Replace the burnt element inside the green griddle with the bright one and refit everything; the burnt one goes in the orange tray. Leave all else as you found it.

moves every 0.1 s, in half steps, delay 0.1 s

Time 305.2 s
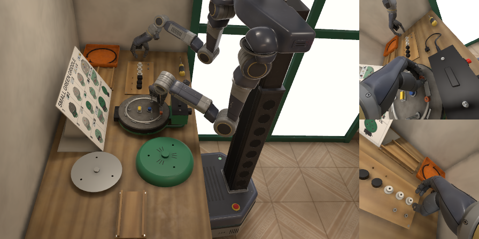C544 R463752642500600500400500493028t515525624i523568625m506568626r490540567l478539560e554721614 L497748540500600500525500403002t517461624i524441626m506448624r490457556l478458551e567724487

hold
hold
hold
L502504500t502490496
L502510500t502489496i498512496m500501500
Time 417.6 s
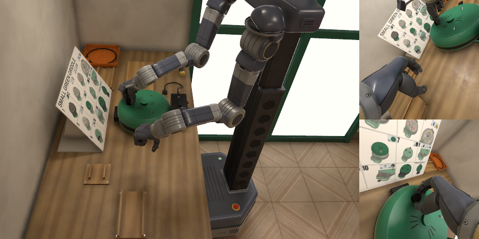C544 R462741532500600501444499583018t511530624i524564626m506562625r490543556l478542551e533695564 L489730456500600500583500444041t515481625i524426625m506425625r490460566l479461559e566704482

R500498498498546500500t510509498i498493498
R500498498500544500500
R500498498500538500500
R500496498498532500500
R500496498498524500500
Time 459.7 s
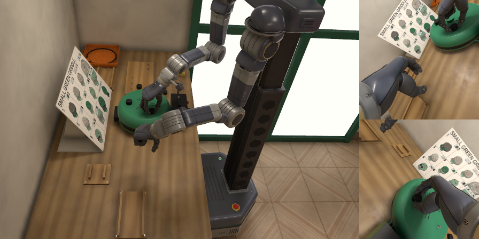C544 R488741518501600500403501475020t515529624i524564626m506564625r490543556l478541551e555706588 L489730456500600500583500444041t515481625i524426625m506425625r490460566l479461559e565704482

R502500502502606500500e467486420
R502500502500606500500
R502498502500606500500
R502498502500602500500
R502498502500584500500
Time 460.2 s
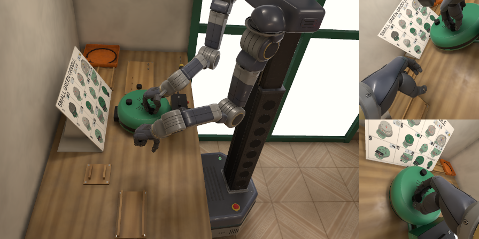C544 R488741518500600500421500561020t515529624i524564626m506563625r490543556l478541551e548701569 L489730455500600500583500444041t515481625i524426625m506425625r490460566l479461559e565704482

R502498502500562500500
R504498502500536500500
hold
hold
R502498502t501510498i499493498m500496499
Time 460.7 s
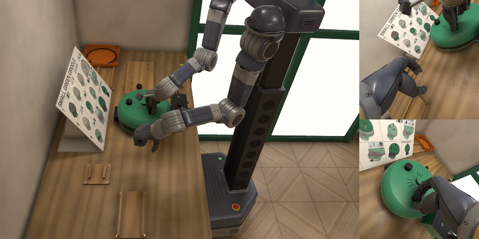C544 R488741518500600500460500591020t516529624i524564626m506563625r490543556l478541551e544695557 L489730455500600500583500444041t515481625i524426625m506425625r490460566l479461559e566704482

R502498502500494500500t500504499i499497499m500498499
R502498502500484500500t500499500i500501500m500501500
R502498502498472500500t500498500i500502500m500502500
R502498502498448500500t500497500i500503500m500503500
R502500502500426500500t500496500i500504500m500504500
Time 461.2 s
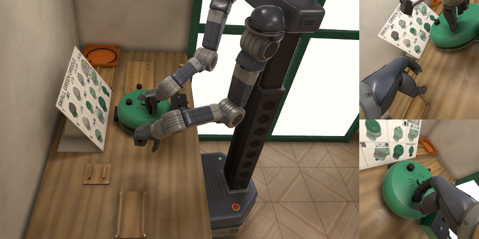C544 R488741518500600500444501583024t516527625i525566626m506565625r490543556l478541551e546698563 L489730455500600500583500444041t515481625i524426625m506425625r490460566l479461559e566704482

R502500502500408500500i500504500m500505500r500499502l501498502
R500500502500398500500t499498500i499503500r500498506l500498505
R502500502500394500500t499500500i499501500m501501500r500499504l500499504
R504500502500394500500r500497504l500500503
R502498502498400500500r500498504
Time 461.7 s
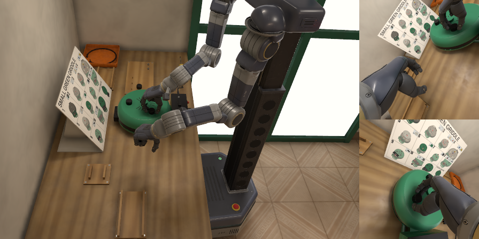C544 R488741518501600501401501515032t515523625i524570626m506570625r490541560l478539555e552704581 L489730456500600500583500444041t515481625i524426625m506425625r490460566l479461559e566704482

R500498502498406502500l501500502
R500500502500410502500
R500500502500414500500r500501502l500500502
R500498502498414500500l500500502
R500498502498412500500
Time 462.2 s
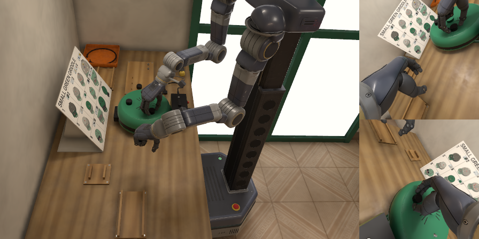C544 R488741518500600501432501426031t515524625i524570626m507570625r490540565l478539558e558706591 L489730456500600500583500444041t515481625i524426625m506425625r490460566l479461559e565704482

R502500502500410500500
R502500502500404500500l500500501
R502498502500398500500
R502498500498394500500e419478448
R502498500498392500500
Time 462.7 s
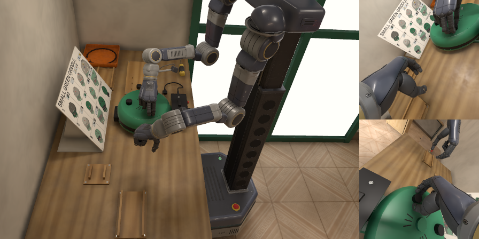C544 R488741518500600501517501402031t515524625i524570626m507570625r490540566l478539560e542703580 L489730456500600500583500444041t515481625i524426625m506425625r490460566l479461559e565704482

R502498500500390500500
R502498502500392502500
R502498502500410500500
R502498502500432500500
R502500502500460500500
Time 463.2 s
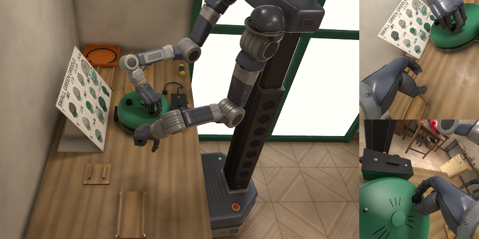C544 R488741518500600500587500451031t515524625i524570626m507570625r490540566l478539560e524694571 L489730455500600500583500444041t515481625i524426625m506425625r490460566l479461559e566704482

R502500502500484500500
hold
R502498502
Rt500503500i500496500m500498500
Rt500506500i500493500m500495500
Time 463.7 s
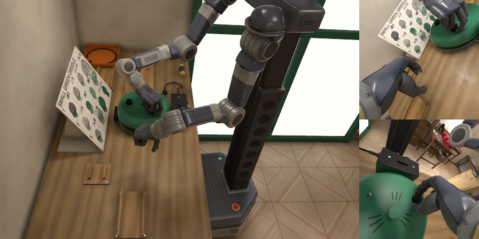C544 R488741518500600500595500469030t515524625i524570626m507569625r490540566l478539560e520691569 L489730456500600500583500444041t515481625i524426625m506425625r490460566l479461559e566704482

R502498502500502500500t500506500i500493500m500495500
Rt500501500i500493500m500495500
R502500502500502500500i500498499m500495500
R502500500500504502500t500506498i500496498m500498499
Rt501511497i499495498m499498498r500500498l501500498
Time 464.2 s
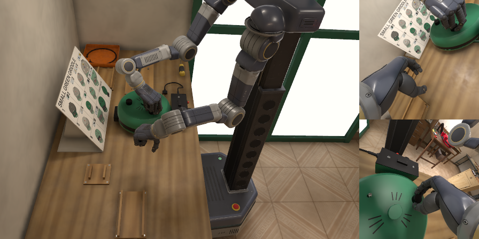C544 R488741518500600500594500467023t515526625i524564626m507564626r490540566l478539560e521691569 L489730455500600500583500444041t515481625i524426625m506425625r490460566l479461559e566704482

R502498502500504500500t501515496i499493498m499496497r500500497
R502498502500508500500r500500497l501500497
R502498502498518500500m500496499r500500497
R502498502498532500500r500500497l501500498
R504498500500552500500t503512497i498493498r500500497l500500498
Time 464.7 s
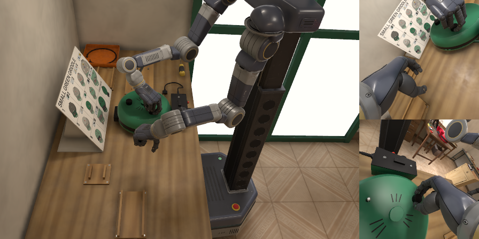C544 R488741518500600500588500453020t514528624i524563626m506564625r490540561l479540556e524693571 L489730455500600500583500444041t515481625i524426625m506425625r490460566l479461559e566704482

R504498500500570500500
R502498500500586500500r500500497l500500498
R502498500500598500500
R502498502500604502500r500501498l500501498
R502498502500606502500
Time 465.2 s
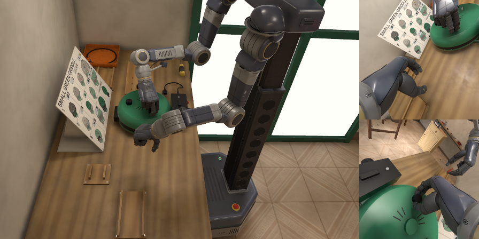C544 R488741518500600500523500403020t514528624i524563626m506564625r491540558l479540553e543703581 L489730456500600500583500444041t515481625i524426625m506425625r490460566l479461559e566704482

R502498502500602500500
R502500502500598500500r499501499l500501499
R502500500500592500500
R504498500500588500500
R504498502500586500500i499492498m500495498r500502499l500501499
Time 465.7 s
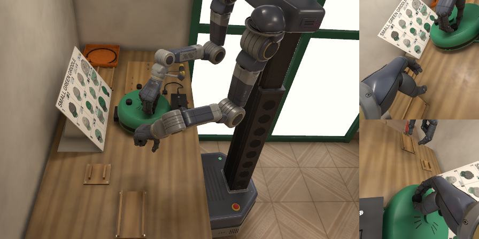C544 R488741518500600500443501418020t514529624i524564626m506564625r490541557l478541552e557706590 L489730455500600500583500444041t515481625i524426625m506425625r490460566l479461559e566704482

R502500500500586500500
R502500500502586500500
R502498502502592500500
R502500502500600500500
R502500500500606500500
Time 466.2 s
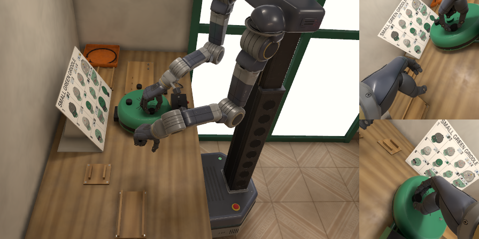C544 R488741518500600500401500488020t515529624i524564626m506564625r490543556l478542551e556705589 L489730456500600500583500444041t515481625i524426625m506425625r490460566l479461559e565704482

R502498502500606500500e466482410
R502498502500606498500
R502500500500606498500
R502498502500590500500
R504498502500568500500
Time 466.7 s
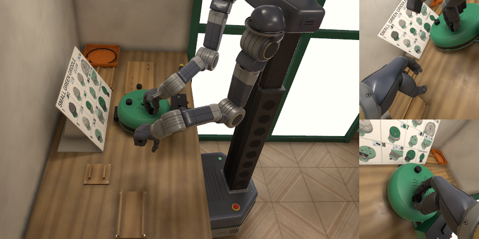C544 R488741518500600500442500582020t514528624i524563626m506564625r490543556l478542551e546698562 L489730455500600500583500444041t515481625i524426625m506425625r490460566l479461559e565704482

R504498502500544498500
hold
hold
Rm500496498
Rt501506499i499496499m500498499
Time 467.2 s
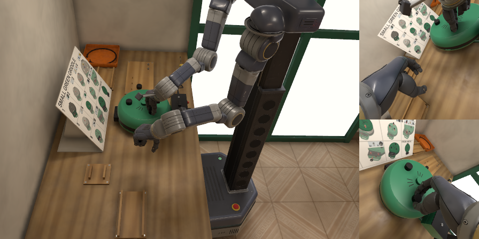C544 R488741518501600500460500591020t515528624i524563626m506564625r490543556l478542551e544695557 L489730455500600500583500444041t515481625i524426625m506425625r490460566l479461559e566704482

R502498502500494500500t499500500i500501500m500501500
R502498502500484500500t500498500i500502500m500502500
R502498502498472500500t500497500i500502500m500503500
R502500502498448500500t500496500i500503500m500503500
R502500502500424500500i500503500m500503500
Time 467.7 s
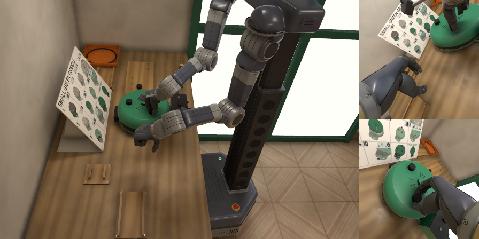C544 R488741518501600500439501579027t515525624i524567626m506567625r490543556l478542551e546698563 L489730455500600500583500444041t515481625i524426625m506425625r490460566l479461559e566704482

R502500504500408500500
R502500502498398500500i500503500r500498502l500499502
R502500502498392500500i499501499m500501500r500499504
R502498502500392502500r500497505l501498505
R502498502500400502500r500499506l501497504
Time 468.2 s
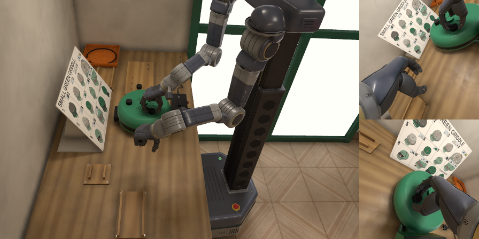C544 R488741518501600501400501494032t515523624i524570625m506570625r490541560l478541554e554705586 L489730456500600500583500444041t515481625i524426625m506425625r490460566l479461559e565704482

R502498502498408500500r500500504l501499505
R500498502498412500500r500501503l500499504
R498500502498414500500r500500502l500500502
R500500502500414500500r500500502l500500501
R500498502500412502500
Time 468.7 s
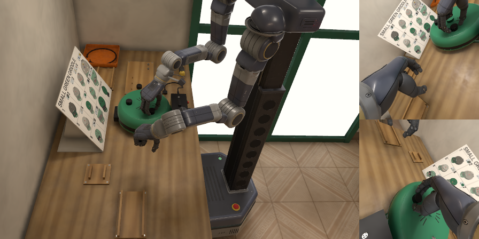C544 R488741518501600501432501427032t515523625i523570625m506570625r490541565l478539559e558706592 L489730456500600500583500444041t515481625i524426625m506425625r490460566l479461559e565704481

R500498502498410502500r500500501
R502500500500404500500
R502500500500396500500
R502498500498392500500e418478446
R502498500500392500500
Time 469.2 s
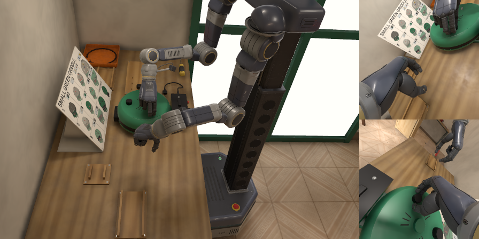C544 R488741518500600501518501402032t515523625i523570625m506570625r490541566l478539559e546704583 L489730456500600500583500444041t515481625i524426625m506425625r490460566l479461559e565704482

R502498498500392500500
R502498500500392500500
R502498502500408500500
R502498502500432500500
R504498502500460500500
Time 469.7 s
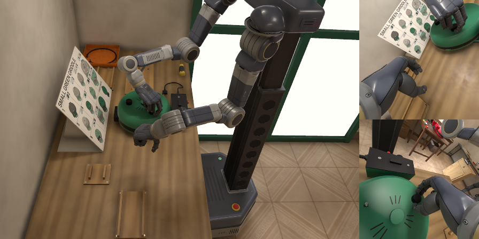C544 R488741518500600500593500462032t515523625i523570625m506570625r490541566l478539559e522692570 L489730455500600500583500444041t515481625i524426625m506425625r490460566l479461559e566704482

hold
hold
hold
Rt500502500i500499500m500498500
Rt500506500i500496500m500495500
hold
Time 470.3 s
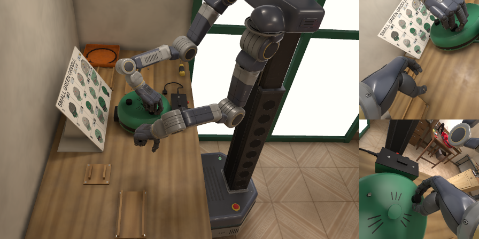C544 R488741518500600500595500468030t515524625i523569625m506569625r490541566l478539559e521691569 L489730456500600500583500444041t515481625i524426625m506425625r490460566l479461559e566704482

R502498502500502500500t500505500i500496500m500495500
R502498502500504500500t500499500i500496500m500495500
R502500502500504500500i500496500m500495500
R502500502500506500500t500504499i501500500m500499499
R502500502500510502500t501509498i500499499m500498498r500500499l501500499
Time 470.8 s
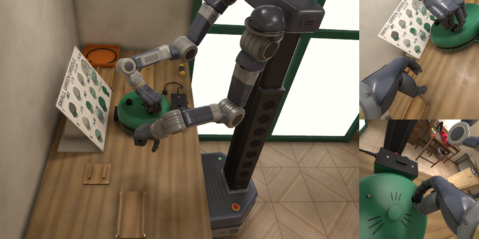C544 R488741518500600500593500465023t515526625i524564625m506563626r490541566l478539559e521691569 L489730455500600500583500444041t515481625i524426625m506425625r490460566l479461559e566704482

R500500502500522502500t501513497i499497499m500496498r500500497l501500497
R502498502498538500500t501513497i499495499m500494498
R502498502498560500500r500500497l501500497
R504498502500580500500t502511497r500500497
R504498502500596500500l500500498
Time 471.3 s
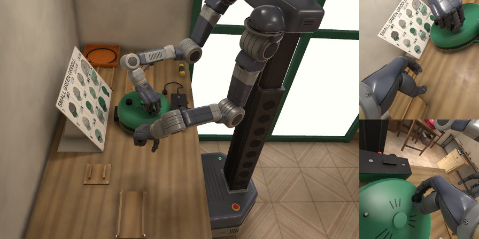C544 R488741518500600500574500432020t514529624i524564625m507563625r490540562l479539556e527696573 L489730455500600500583500444041t515481625i524426625m506425625r490460566l479461559e565704482

R502498502500604500500r500500497l500500498
R502498502500610500500
R502500502500610500500r500501497l500501498
R504498502500602502500
R504498502500596502500
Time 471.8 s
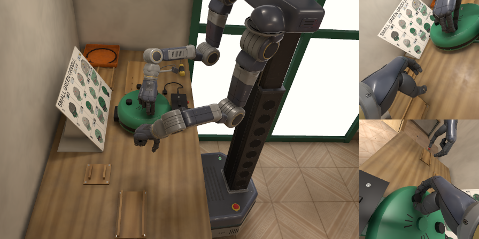C544 R488741518500600501473501404020t514529624i524565625m507564625r490541558l479540552e553705587 L489730456500600500583500444041t515481625i524426625m506425625r490460566l479461559e565704482

R504500500500592500500i499495498r499501498l500501499
R504498500500586500500
R504498500502584502500
R504500500502586502500
R502498500500588500500
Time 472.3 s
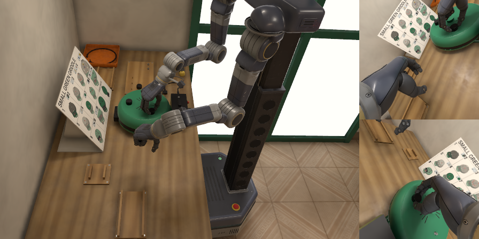C544 R488741518501600500414501449020t514529624i524565625m507564626r490542556l478541551e559706592 L489730456500600500583500444041t515481625i524426625m506425625r490460566l479461559e565704481

R502498502502582500500
R502498502502570502500t505510498m499492497r500501499l500501499
R502498500500562502500
R502498502500560500500t508511498
R502498500500558498500
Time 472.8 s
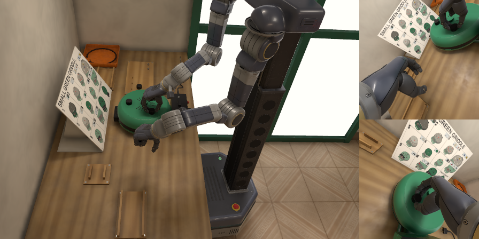C544 R488741518500600500401500516020t511529624i524564625m506564626r490543556l478542551e553705584 L489730455500600500583500444041t515481625i524426625m506425625r490460566l479461559e565704482

R502498502500556500500e486486446
R502498498500554500500t508511497i499494498m500496498
R502498496500552500500
R500498498500550500500
R500496498498546500500
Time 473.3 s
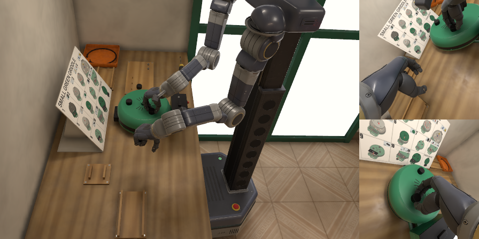C544 R489741519500600501425500567018t511530624i524564624m507562624r490543555l478542550e548701568 L489730456500600500583500444041t515481625i524426625m506425625r490460566l479461559e565704482

R500496498498544500500
R498496498498544500500
R498496498498538500500
R496496496498532500500t511510498i498493498m499499500
R496496496500522500500
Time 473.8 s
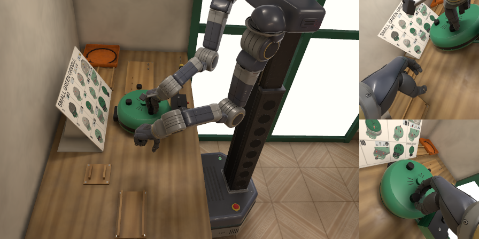C544 R489741519501600500453500588015t511532623i524565624m506558623r490543555l478542550e545697560 L489730456500600500583500444041t515481625i524426625m506425625r490460566l479461559e565704482

R496496498500510500500t510508498
hold
hold
Rt507505499i499495499
Rt502502500i500498500
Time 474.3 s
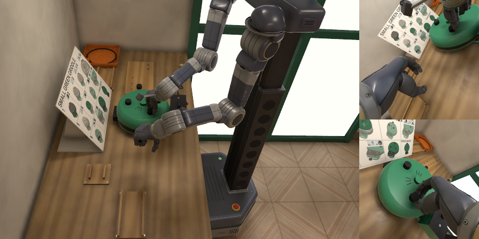C544 R489741518501600501459499591014t512532623i523565625m505558624r490543555l478542550e544695557 L489730455500600500583500444041t515481625i524426625m506425625r490460566l479461559e565704482

Rt499499500i500501500m500501500
Rt499498500i500502500m500503500
Rt500497500i500503500m500504500
Rt501496500i500504500m500505500
Rt503493500i500506500m500508501r500499504l501498504
R502498502498500500500i500504500m501508501l500499503
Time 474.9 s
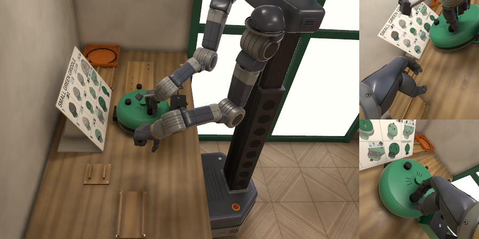C544 R488741518501600501459500591022t511529624i524568625m505562623r490543555l478542550e544695557 L489730455500600500583500444041t515481625i524426625m506425625r490460566l479461559e565704482

R502488502t503496500i500501500m501506501r500498507l501498505
R502476504t502498501r500499503l500499503
R501464506500498500500r500500502
R499458512500496502500r500500502l500500502
R495466528500490500500
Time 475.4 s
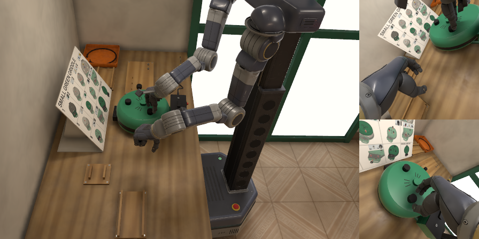C544 R488735519501600500458501591034t515522624i524571625m506571625r490541562l478540556e544695558 L489730455500600500583500444041t515481625i524426625m506425625r490460566l479461559e566704482

R489480545500482500500r500500502
R481492564500474500500r500500502l501500502
R477500580500466500500r500500502
R475502592500462500500
R473500598500460502500
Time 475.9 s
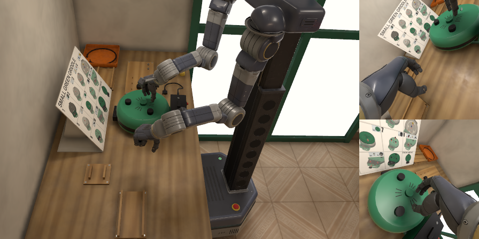C544 R483731535501600500438501578034t515522625i524571625m506571625r490541566l479539559e548703575 L489730455500600500583500444041t515481625i524426625m506425625r490460566l479461559e566704482

R470500599500458502500
R470502599502458500500
R472502600502458500500
R473502598500458502500
R473510592500458502500
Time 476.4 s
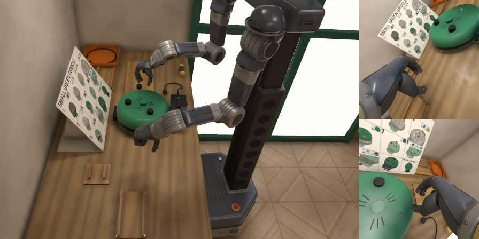C544 R475732562501600500412501548034t515522625i524571625m506571625r490541566l479539559e561706593 L489730456500600500583500444041t515481625i524426625m506425625r490460566l479461559e565704482

R476522584502458500500
R479542574502460500500
R481558564500460502500
R484566554500462502500
R489564547500466500500
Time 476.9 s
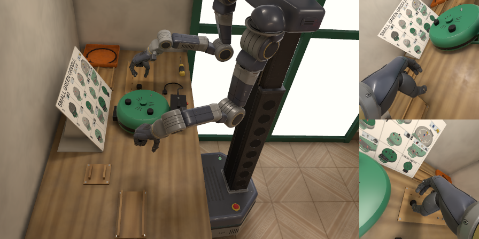C544 R468740582501600500401501514034t515522625i524571625m506571625r490541566l479539559e569705597 L489730456500600500583500444041t515481625i524426625m506425625r490460566l479461559e565704482

R492550535500474500500
R494532521500484502500
R499514510500492502500
hold
R502500500
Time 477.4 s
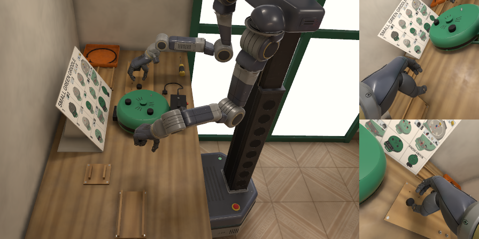C544 R466752590500600500400500493034t515522625i524571625m506571625r490541566l479539559e569705595 L489730456500600500583500444041t515481625i524426625m506425625r490460566l479461559e565704482

hold
hold
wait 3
R502498498
hold
hold
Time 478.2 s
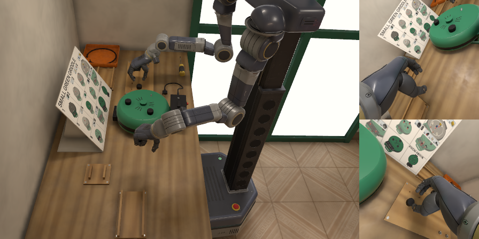C544 R466752590500600500400500493034t515522625i524571625m506571625r490541566l479539559e569705595 L489730456500600500583500444041t515481625i524426625m506425625r490460566l479461559e565704482

hold
R500500500
R496500500 B498500500
R492498499 B494500500
R488498499 B492501500
R486498500 B490501500
R480498498 B488501500
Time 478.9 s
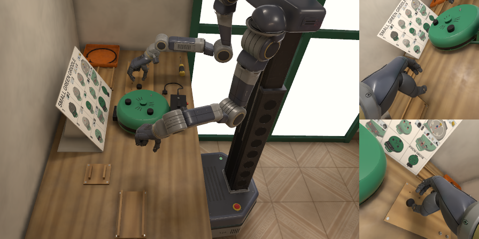C544 R466752590500600500400500493034t515522625i524571625m506571625r490541566l479539559e569705594 L491730456500600500583500444041t515481625i524426625m506425625r490460566l479461559e569704482

R474498497 B486500500
R474500497 B486501500
R474500497 B486501500
R474498497 B486501500
R474498497 B486500501
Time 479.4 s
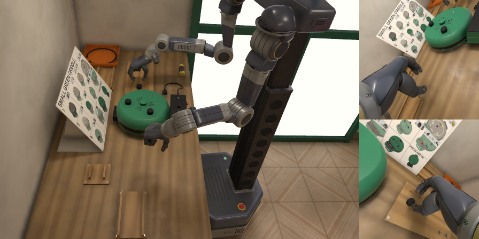C544 R466752589500600500400500493034t515522625i524571625m506571625r490541566l479539559e569706591 L499730457500600500583500444041t515481625i524426625m506425625r490460566l479461559e577704483

R478498497 B487501501
R482498500 B489501500
R486500500 B492500499
R488500499 B494500500
R492500499 B496500500
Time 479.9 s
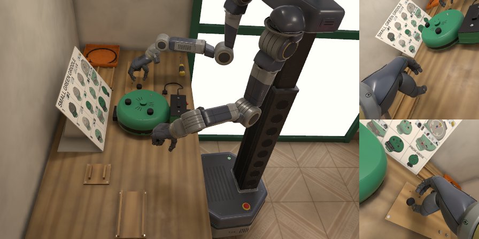C544 R466752590500600500400500493034t515522625i524571625m506571625r490541566l479539559e569705589 L505730458500600500583500445041t515481625i524426625m506425625r490460566l479461559e581704484

hold
hold
R502512504
R501528506
R501542506
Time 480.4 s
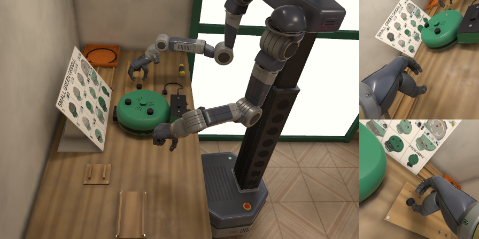C544 R466753590500600500400500493034t515522625i524571625m506571625r490541566l479539559e569705589 L506730458500600500583500444041t515481625i524426625m506425625r490460566l479461559e582704484

R501548506
R502540504
R502526500
R502512500
R502502500
